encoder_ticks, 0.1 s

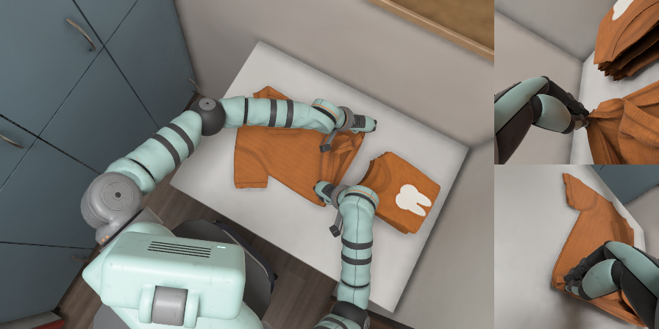R joints 38 21 -25 105 90 -119 3, 444 -82 35, 5 -20 -98, 9 98 -20, 0, tips 11 33 104, 18 40 105, 3 39 105. L joints 72 22 -62 60 59 -36 15, 667 -34 60, 34 -8 -94, -61 74 -28, 0, tips 12 -33 105, 18 -42 105, 5 -42 106. Torso joints 233. Base. Camera 174 -37 1146, 17 16 -97, 68 -74 0
2476,2288,1767,3243,3070,695,2079,0,11,33,104,18,40,105,3,39,105,2872,2298,1337,2733,2724,1639,2222,0,12,-33,105,18,-42,105,5,-42,106,233,0,0,2048

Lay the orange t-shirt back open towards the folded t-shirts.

2471,2287,1768,3240,3064,699,2071,0,17,65,86,14,18,92,5,28,98,2894,2307,1300,2722,2847,1644,2148,0,17,-67,85,15,-20,94,4,-31,99,233,0,0,2048
